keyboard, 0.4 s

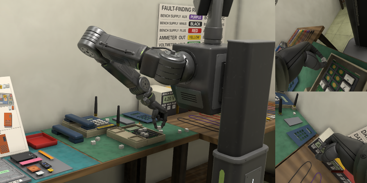R 218 358 1796, 0 100 1, -81 -1 59, 8, tips 13 25 104, 13 55 105, 5 36 62, -8 34 55, -18 32 50. L 115 468 1506, -1 100 0, -95 -1 -32, 5, tips 12 -26 105, 13 -52 105, 6 -37 56, -9 -34 50, -18 -34 46. Base. Camera 526, 1 21 98, 100 -5 0

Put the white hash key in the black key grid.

R> d1 x1 L> a12 f3 s12 q18 x5
